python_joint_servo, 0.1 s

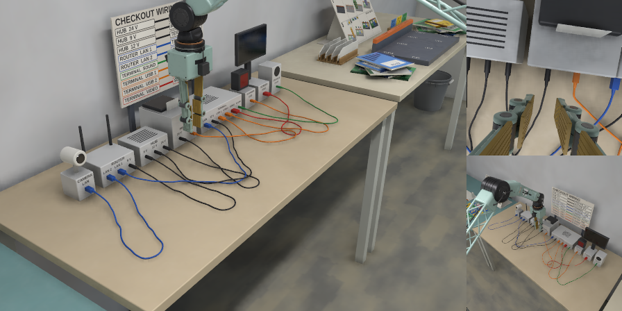R joints -11 58 71 0 51 10, 986 182 905, 1 0 -100, 2 -100 0, 35. Torso joints 162. Base. Camera -14 1279 1567, 54 -70 -47, -80 -60 -1
arm.servo_j([-0.189, 1.004, 1.238, -0.003, 0.887, 0.173])
arm.gripper.move(0.035)
torso.move(0.162)
base.move(0.000, 0.000, 0.000)

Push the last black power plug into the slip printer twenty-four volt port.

arm.servo_j([-0.196, 0.915, 1.363, 0.001, 0.860, 0.177])
arm.gripper.move(0.075)
